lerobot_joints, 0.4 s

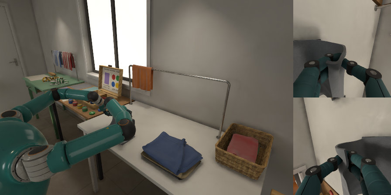R joints 118 55 -74 99 59 -80 -106, 667 -94 146, 66 -1 -75, -75 1 -66, 0, tips 0 -7 146, 12 3 146, -12 4 148. L joints 118 56 -75 98 59 -78 -108, 673 102 135, 65 1 -76, 76 -1 65, 0, tips 0 4 141, 12 -7 144, -12 -6 144. Torso joints 359. Base. Camera -13 -823 695, 71 60 -36, 64 -76 0
{"right_j1.pos": 118.5, "right_j2.pos": 55.2, "right_j3.pos": -73.7, "right_j4.pos": 98.9, "right_j5.pos": 59.4, "right_j6.pos": -79.6, "right_j7.pos": -105.8, "right_grip.pos": 0, "right_thumb_x.pos": 0.0, "right_thumb_y.pos": -6.7, "right_thumb_z.pos": 146.0, "right_index_x.pos": 11.5, "right_index_y.pos": 3.2, "right_index_z.pos": 146.4, "right_middle_x.pos": -11.5, "right_middle_y.pos": 4.3, "right_middle_z.pos": 147.5, "left_j1.pos": 117.9, "left_j2.pos": 55.9, "left_j3.pos": -74.9, "left_j4.pos": 98.0, "left_j5.pos": 59.5, "left_j6.pos": -77.6, "left_j7.pos": -107.9, "left_grip.pos": 0, "left_thumb_x.pos": 0.0, "left_thumb_y.pos": 4.2, "left_thumb_z.pos": 140.7, "left_index_x.pos": 11.5, "left_index_y.pos": -6.7, "left_index_z.pos": 144.4, "left_middle_x.pos": -11.5, "left_middle_y.pos": -6.1, "left_middle_z.pos": 144.3, "t1.pos": 358.6, "forward.pos": 0.0, "left.pos": 0.0, "turn_left.pos": 0.0}

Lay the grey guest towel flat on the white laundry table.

{"right_j1.pos": 117.3, "right_j2.pos": 53.8, "right_j3.pos": -74.2, "right_j4.pos": 95.5, "right_j5.pos": 58.6, "right_j6.pos": -77.5, "right_j7.pos": -107.3, "right_grip.pos": 0, "right_thumb_x.pos": 0.0, "right_thumb_y.pos": 26.9, "right_thumb_z.pos": 123.0, "right_index_x.pos": 11.5, "right_index_y.pos": -22.7, "right_index_z.pos": 131.0, "right_middle_x.pos": -11.5, "right_middle_y.pos": -23.8, "right_middle_z.pos": 130.4, "left_j1.pos": 116.7, "left_j2.pos": 54.5, "left_j3.pos": -75.4, "left_j4.pos": 94.6, "left_j5.pos": 58.9, "left_j6.pos": -75.6, "left_j7.pos": -109.4, "left_grip.pos": 0, "left_thumb_x.pos": 0.0, "left_thumb_y.pos": -15.7, "left_thumb_z.pos": 127.7, "left_index_x.pos": 11.5, "left_index_y.pos": 12.4, "left_index_z.pos": 134.1, "left_middle_x.pos": -11.5, "left_middle_y.pos": 13.2, "left_middle_z.pos": 134.0, "t1.pos": 358.6, "forward.pos": 0.1, "left.pos": -0.1, "turn_left.pos": 0.0}
